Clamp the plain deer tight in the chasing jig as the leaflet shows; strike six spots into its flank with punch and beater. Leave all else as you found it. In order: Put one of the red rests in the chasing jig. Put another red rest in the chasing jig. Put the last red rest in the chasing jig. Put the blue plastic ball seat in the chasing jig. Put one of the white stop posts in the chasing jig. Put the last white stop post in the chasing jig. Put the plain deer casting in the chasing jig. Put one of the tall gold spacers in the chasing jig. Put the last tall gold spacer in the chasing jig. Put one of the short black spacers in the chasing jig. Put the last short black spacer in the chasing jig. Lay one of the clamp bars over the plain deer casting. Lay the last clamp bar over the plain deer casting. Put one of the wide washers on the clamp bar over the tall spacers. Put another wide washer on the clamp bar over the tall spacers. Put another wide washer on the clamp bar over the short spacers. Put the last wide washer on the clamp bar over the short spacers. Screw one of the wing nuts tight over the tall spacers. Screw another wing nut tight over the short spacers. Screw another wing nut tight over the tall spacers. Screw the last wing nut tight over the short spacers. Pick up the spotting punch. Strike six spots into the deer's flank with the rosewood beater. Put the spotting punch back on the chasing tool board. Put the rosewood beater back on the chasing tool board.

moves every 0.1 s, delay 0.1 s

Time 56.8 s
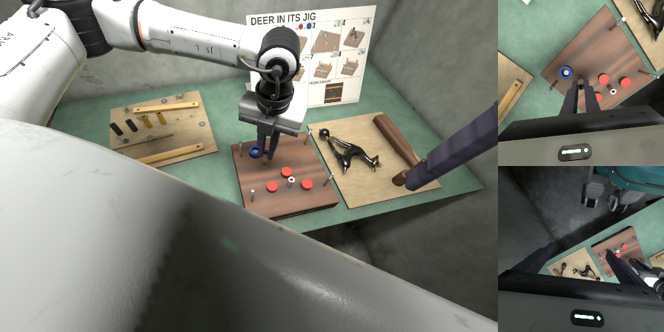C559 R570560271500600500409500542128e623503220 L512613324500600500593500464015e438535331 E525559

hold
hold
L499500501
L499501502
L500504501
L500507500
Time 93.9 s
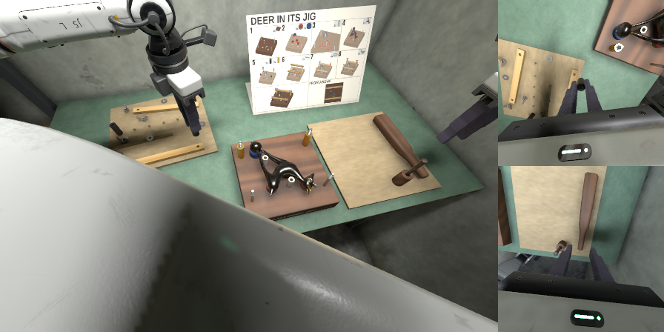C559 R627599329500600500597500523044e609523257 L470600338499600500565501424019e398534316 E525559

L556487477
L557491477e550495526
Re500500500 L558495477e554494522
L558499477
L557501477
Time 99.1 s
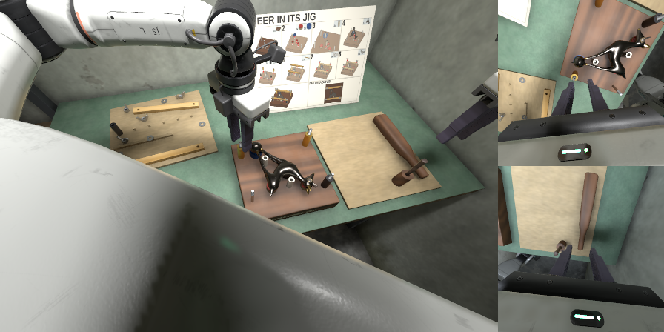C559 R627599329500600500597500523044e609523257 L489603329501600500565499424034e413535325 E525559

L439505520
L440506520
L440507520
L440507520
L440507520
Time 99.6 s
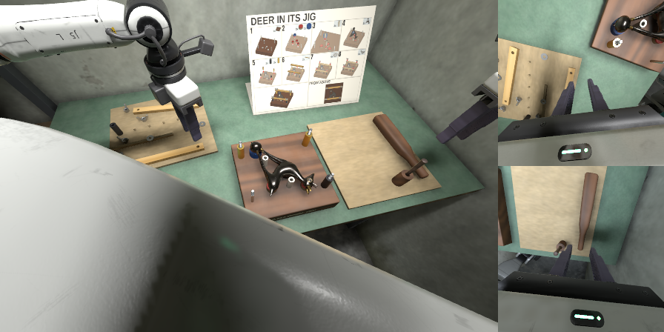C559 R627599329500600500597500523044e609523257 L456606339501600500565499424034e388536307 E525559

L440508520
L440508519
L440508519
L440507520
L440507520
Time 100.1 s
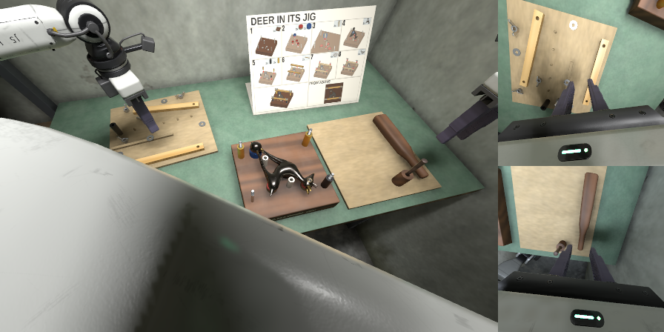C559 R627599329500600500597500523044e609523257 L423610350501600499565499424034e376534292 E525559

L440507520
L440508520
L445508518501500501500
L453509516
L469514510
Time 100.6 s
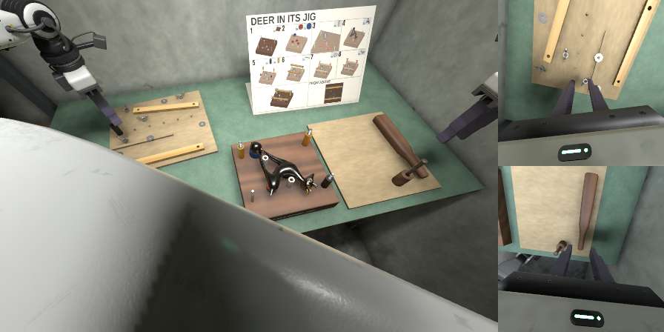C559 R627599329500600500597500523044e609523257 L392615360501600500565499424034e375534288 E525559

L486517505
L496512502
hold
hold
hold
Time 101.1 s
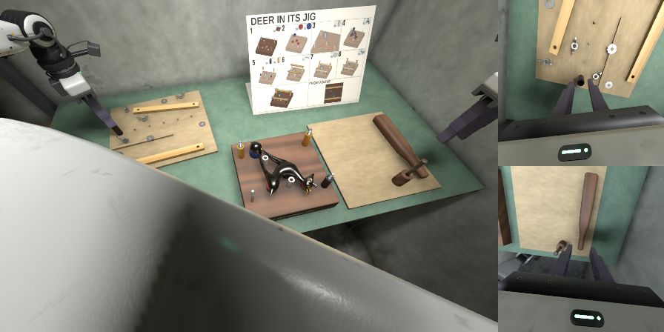C559 R627599329500600500597500523044e609523257 L388620361500600500565500424034e375534289 E525559

L500507501
L501515501
L501518500
L500515501
L500509500
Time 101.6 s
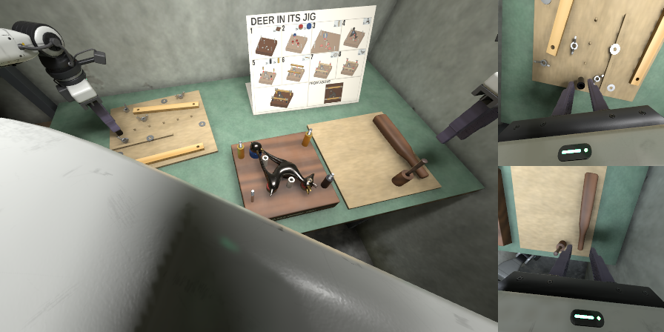C559 R627599329500600500597500523044e609523257 L388626361500600500565500424034e376535291 E525559

hold
L500500500
hold
L500500500500500500466
hold
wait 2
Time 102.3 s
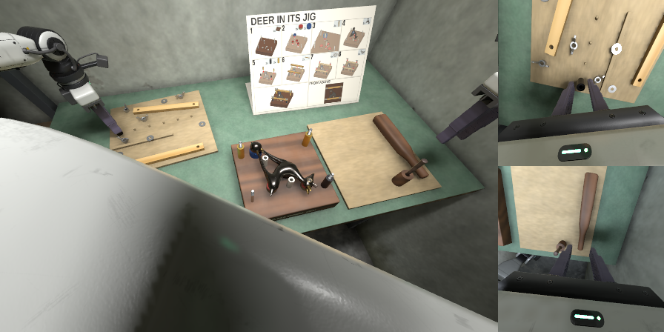C559 R627599329500600500597500523044e609523257 L388627361500600500565500424022e376535291 E525559

hold
hold
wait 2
L501488500
L504477498
L516474490
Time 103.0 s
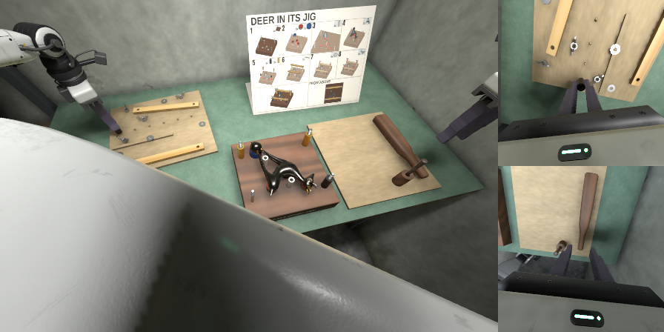C559 R627599329500600500597500523044e609523257 L389622361500600500565500424019e375535290 E525559

L530477482
L542482475
L548487470
L551490469
L552491469
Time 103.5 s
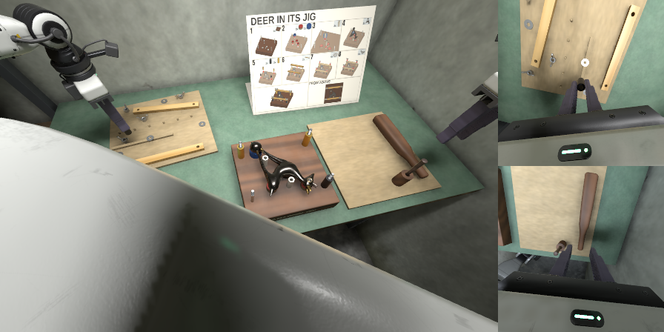C559 R627599329500600500597500523044e609523257 L411613348499600501565501424019e373532284 E525559

L553491469
L552491468
L552491469
L552491469
L552490469
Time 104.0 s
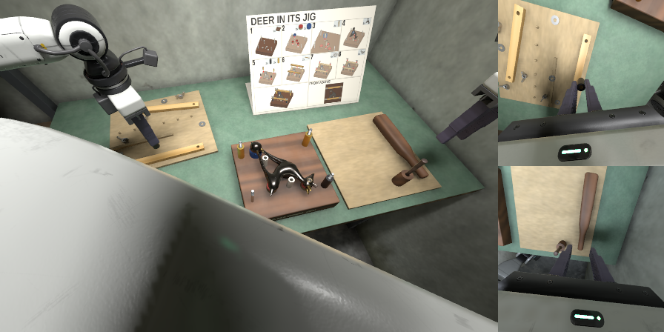C559 R627599329500600500597500523044e609523257 L440608331499600501565501424019e376534291 E525559

L552490469e520506533
L552490469e526505537
L551490469e534505540
L551491469e542506542
L552490470e549504542
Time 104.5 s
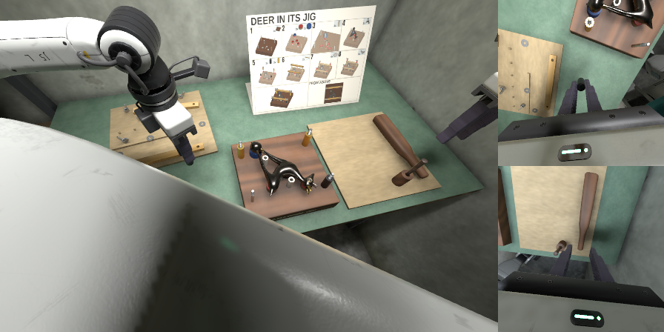C559 R627599329500600500597500523044e609523257 L468602314499600501565501424019e393538312 E525559

L552490469
L551491469
L550493470
L545495473
L533501480
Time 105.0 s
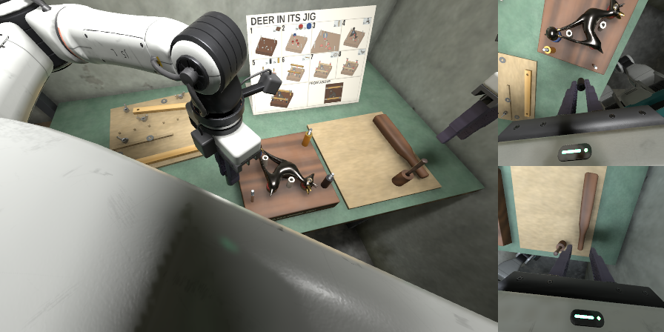C559 R627599329500600500597500523044e609523257 L495598298499600500565501424019e428539329 E525559

L520506488
L509505494
hold
hold
hold
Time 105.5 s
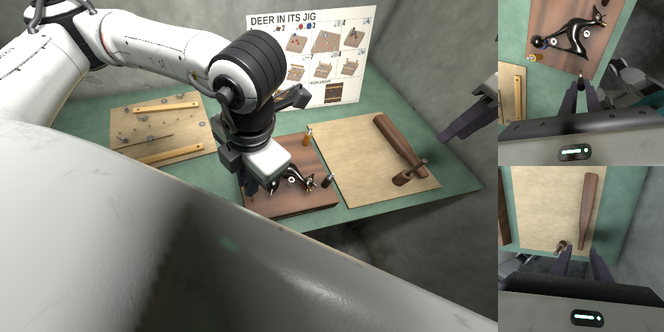C559 R627599329500600500597500523044e609523257 L500599295500600500565500424019e435540331 E525559

L504501504
L508503506
L507504505
L503504502500501500500
L501505501
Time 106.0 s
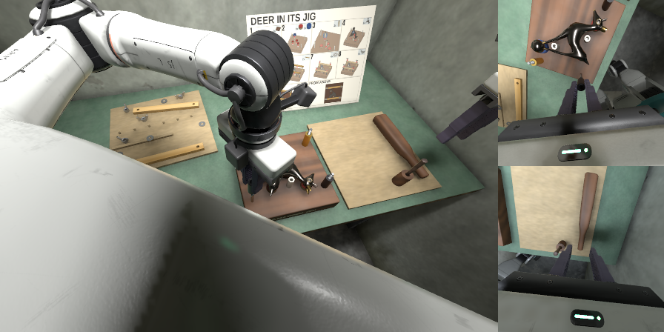C559 R627599329500600500597500523044e609523257 L503601297500600500565500424019e436541331 E525559

L500508500
L500514500
L500521500e498508499
L500526500
L500528500
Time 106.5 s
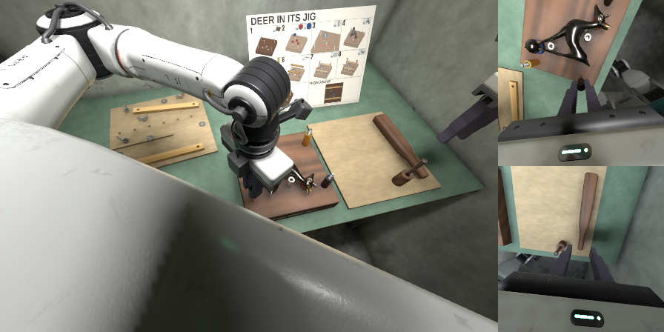C559 R627599329500600500597500523044e609523257 L503610297500600500565500424019e436545330 E525559

L500524500
L500518500
L500511500
hold
hold
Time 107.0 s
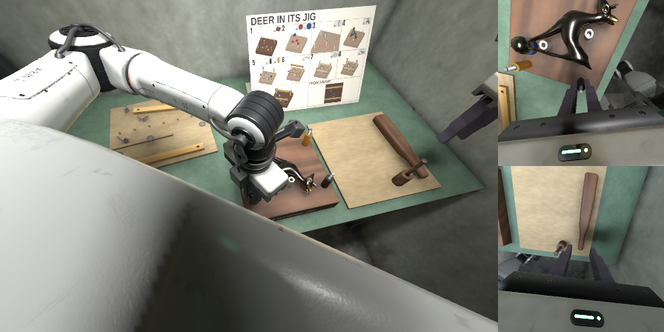C559 R627599329500600500597500523044e609523257 L503618297500600500565500424019e435549329 E525559

hold
L500500500
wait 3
L500500500500500500510
L500500500500500500508
hold
hold
L500496500
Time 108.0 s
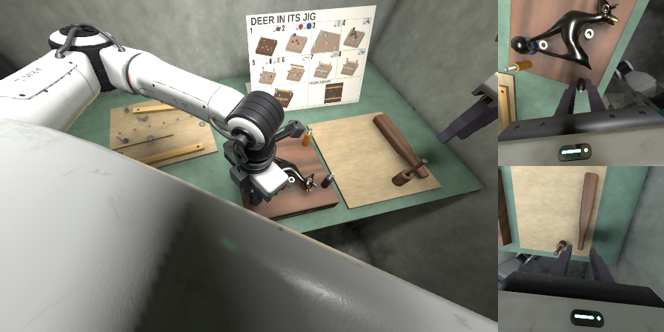C559 R627599329500600500597500523044e609523257 L503618297500600500565500424027e435549329 E525559

L500486500
L497475502500500500511
L490468506500501500500
L480472512500503500500
L466488521500506500500
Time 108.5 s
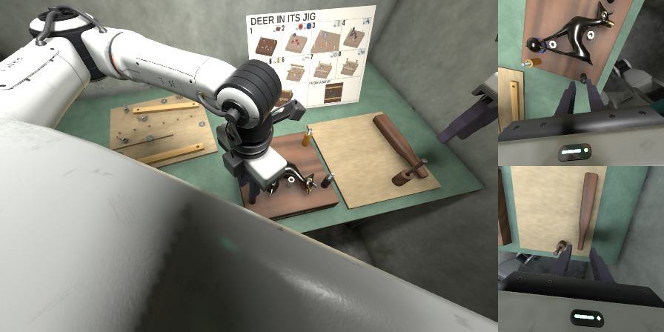C559 R627599329500600500597500523044e609523257 L499606299500600500563500423034e430543330 E525559

L454503528500508500500
L449512530500508501500
L450515530500508501500
L450516530500508500500
L450516530500508500500
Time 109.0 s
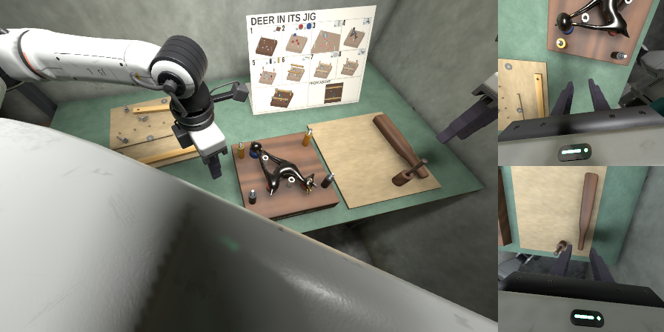C559 R627599329500600500597500523044e609523257 L472611315501600500551499414038e397541315 E525559

L449516531500508501500
L450516531501508501500
L450516531501509500500
L451516529500509500500
L456516526500507500500
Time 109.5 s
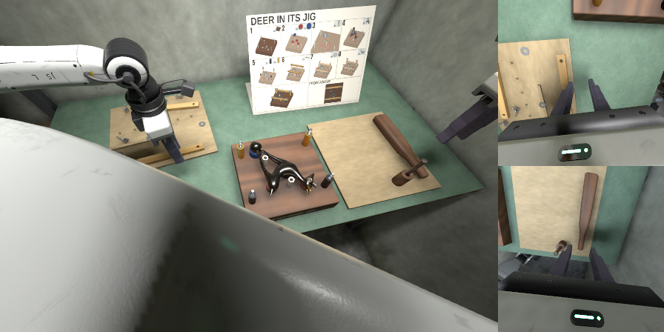C559 R627599329500600500597500523044e609523257 L445620332500600499537499407038e380537297 E525559

L466516521501506501500
L480518512
L493517505
L499510501
hold
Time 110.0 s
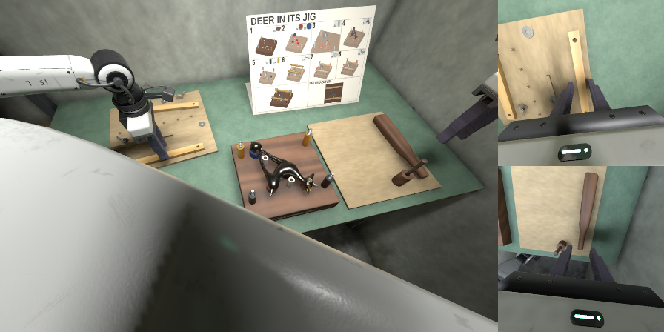C559 R627599329500600500597500523044e609523257 L435628337500600500532500405038e378537294 E525559

hold
hold
L500505500
L500510500
L500513500
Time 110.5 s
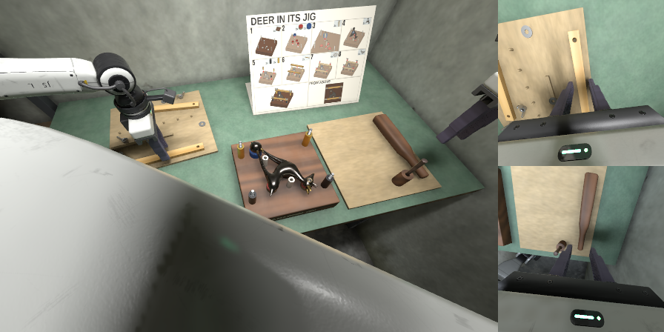C559 R627599329500600500597500523044e609523257 L435630337500600500532500405038e378538295 E525559

L500511500
L500507499
hold
L500500500
L500499501500500500462
hold
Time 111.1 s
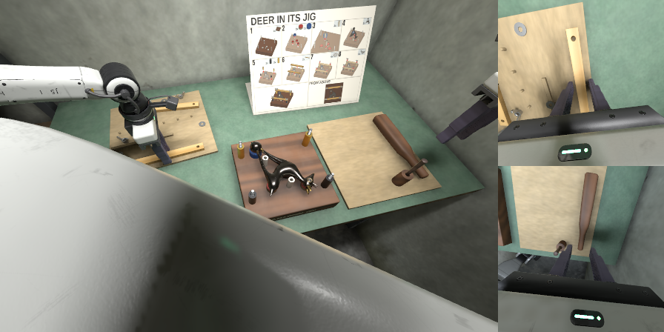C559 R627599329500600500597500523044e609523257 L435633337500600500532500405038e379538295 E525559

L500500500
hold
hold
hold
hold
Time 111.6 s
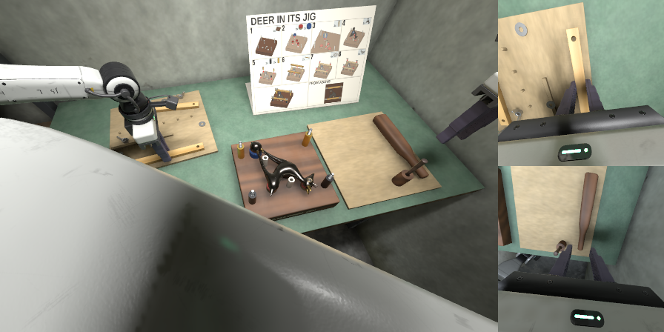C559 R627599329500600500597500523044e609523257 L435633337500600500532500405023e379538295 E525559

hold
L502488500
L507474500
L520465501500501500500
L533462502500502500500e511499518
L541461502e518500525
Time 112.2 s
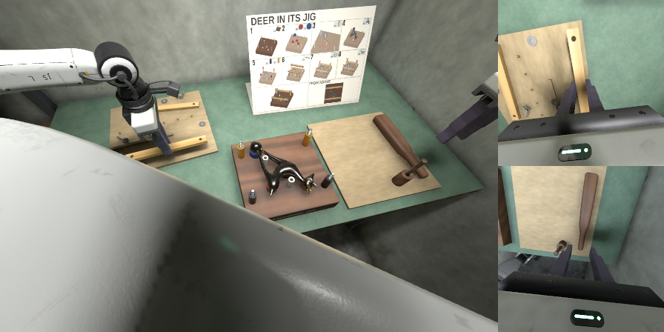C559 R627599329500600500597500523044e609523257 L443620338500600500531500405023e381537298 E525559

L543462503500502500500e523499529
L546466502
L549471503500502500500
L552482503
L555491503500502499500
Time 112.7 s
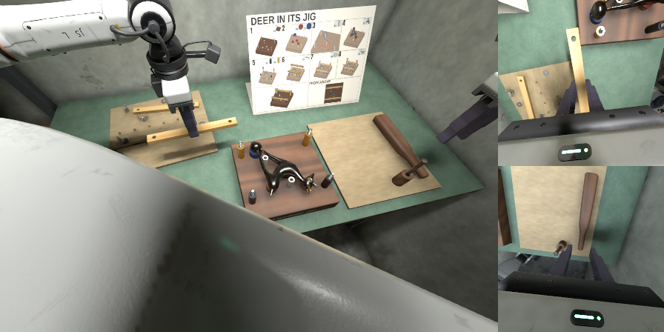C559 R627599329500600500597500523044e609523257 L469603339499600500528500404023e398537316 E525559

L557497503500502499500
L558499503500502499500
L557500503e553501521
L557500503500502499500e552499516
L556500503e553499512
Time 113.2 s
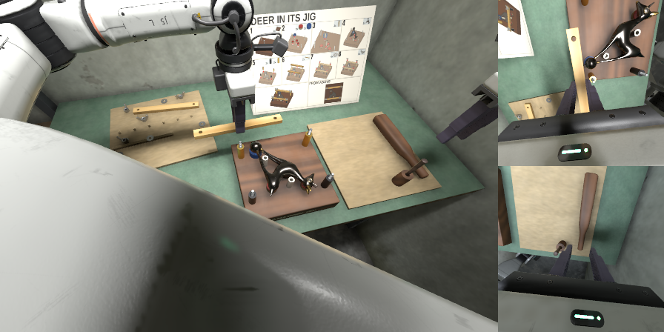C559 R627599329500600500597500523044e609523257 L500603341499600499524499403023e426539329 E525559

L553501502501502499500
L541504502
L526507502
L511506501
L503502500
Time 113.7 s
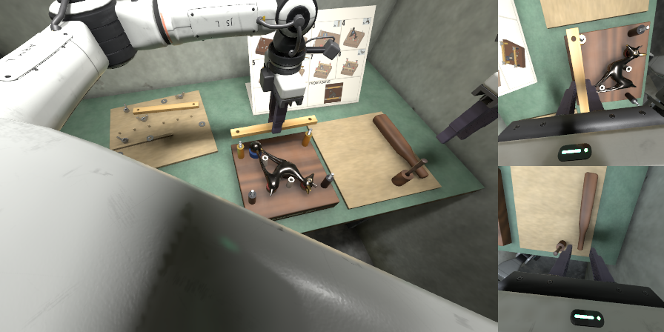C559 R627599329500600500597500523044e609523257 L519604342500600500523500403023e445539331 E525559

hold
hold
L501501494500501500500
L502502488
L501503489
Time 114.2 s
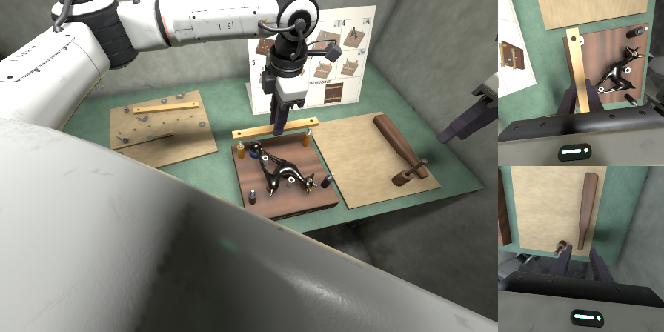C559 R627599329500600500597500523044e609523257 L519605339500600500522500402023e444540331 E525559

L500504494
L500505498
L500506500
L500508500
L500511500
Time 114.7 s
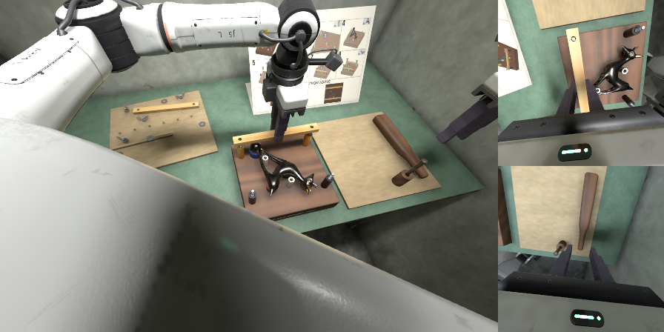C559 R627599329500600500597500523044e609523257 L519608338500600500522500402023e444541331 E525559

L500511500
L500510501
hold
L500502500
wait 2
L500500500
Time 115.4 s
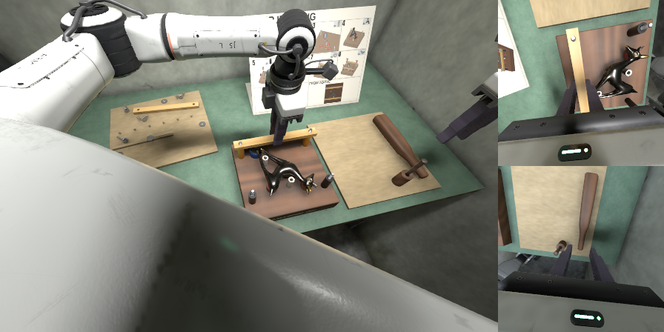C559 R627599329500600500597500523044e609523257 L520612338500600500522500402023e445543331 E525559

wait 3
L500500500500500500510
L500500500500500500508
hold
hold
L500496500
L499487501
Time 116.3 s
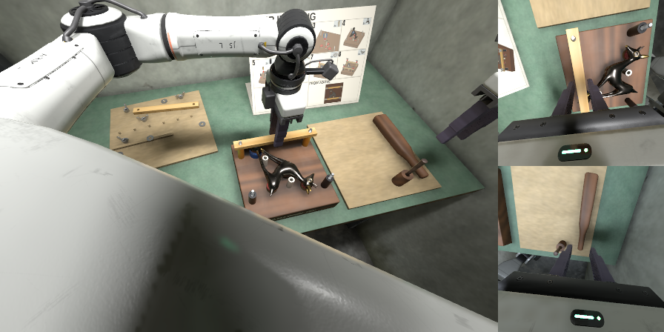C559 R627599329500600500597500523044e609523257 L519612338500600500522500402031e445543331 E525559

L492482505500500500507
L479486512
L466494519500501500500
L455500525
L450504528
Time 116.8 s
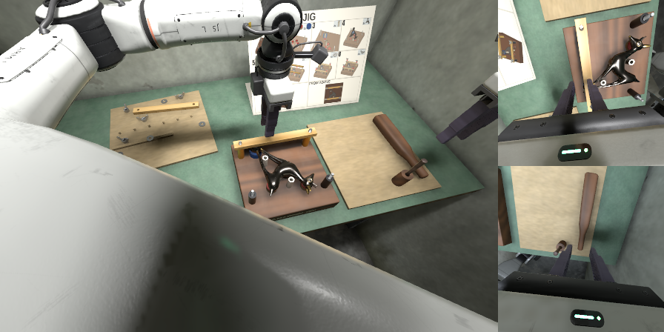C559 R627599329500600500597500523044e609523257 L508605344500600500521500402038e432540330 E525559

L449507529500501501500
L449510529500502501500
L449511529
L449511529500501500500
L449511528
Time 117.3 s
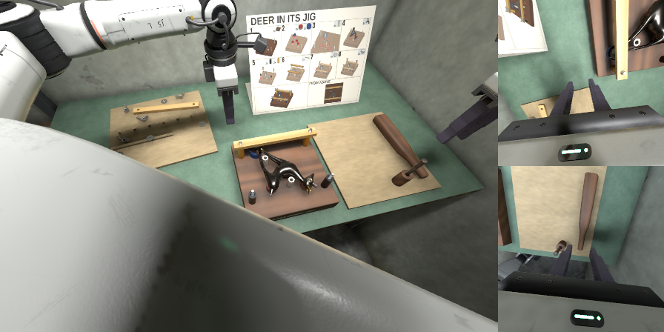C559 R627599329500600500597500523044e609523257 L480610360500600500519500402038e412541324 E525559

L449512528500501500500
L450511529
L450511529500501501500
L450511529501501501500
L449512529501501500500
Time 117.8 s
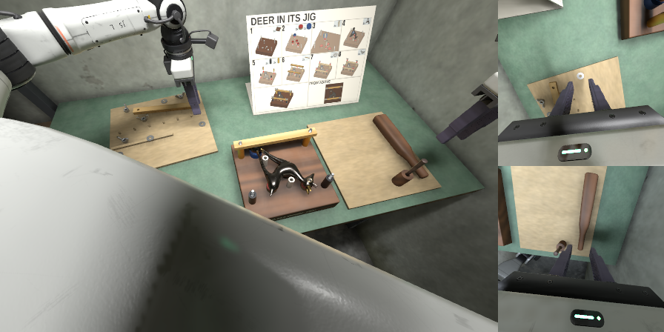C559 R627599329500600500597500523044e609523257 L452616375500600499517499402038e403542319 E525559

L449512529e496500497
L451511528501501501500e502500502
L457511525501502501500e506502504
L466513519
L481517511
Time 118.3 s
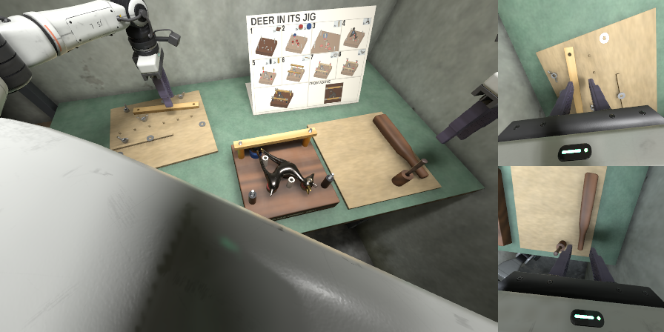C559 R627599329500600500597500523044e609523257 L426623390500600500515500401038e404543320 E525559

L494516505
L499509501
L500502500
hold
hold
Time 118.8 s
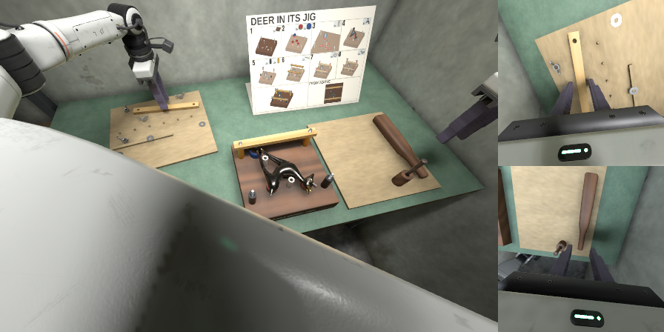C559 R627599329500600500597500523044e609523257 L423628392500600500515500401038e406545320 E525559

L500505500
L499511500
L499513500
L500511500
L500506500
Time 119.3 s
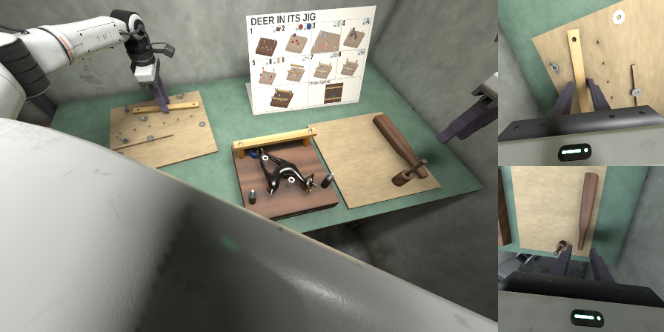C559 R627599329500600500597500523044e609523257 L423632391500600500515500401038e407547320 E525559

hold
hold
L500500500500500500462
hold
hold
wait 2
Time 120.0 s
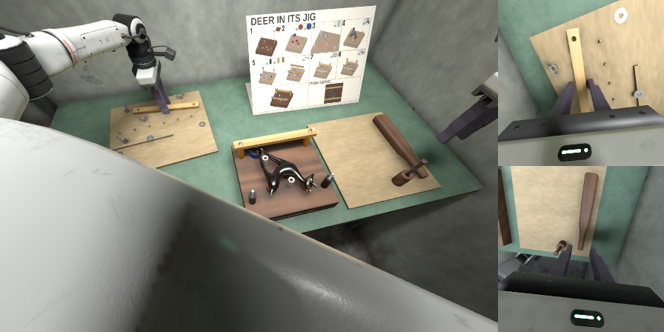C559 R627599329500600500597500523044e609523257 L423633392500600500515500401023e407547320 E525559

hold
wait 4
L501488499
L504476496
L515469487
L527469477
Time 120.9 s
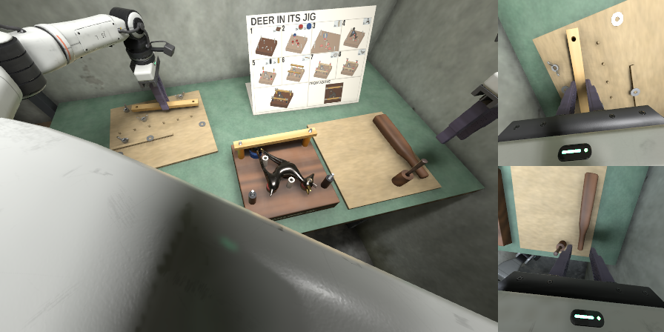C559 R627599329500600500597500523044e609523257 L424627390500600501515501401023e403544318 E525559

L535474471499499500500
L539479467
L542481466499499499500
L541481466
L541481466499499500500
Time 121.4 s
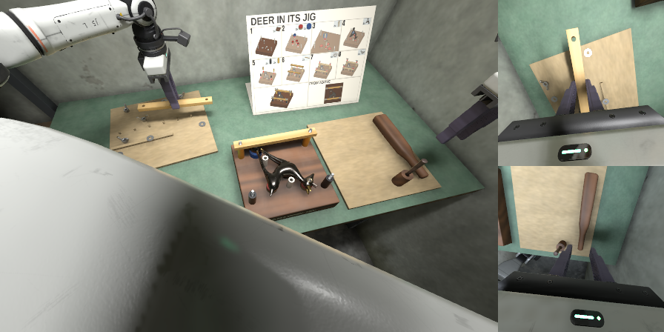C559 R627599329500600500597500523044e609523257 L444614374500600501516501401023e397540315 E525559

L542481466
L543482466499499499500e509495507
L542483466499499499500e512493509
L542487465499499500500
L543492464
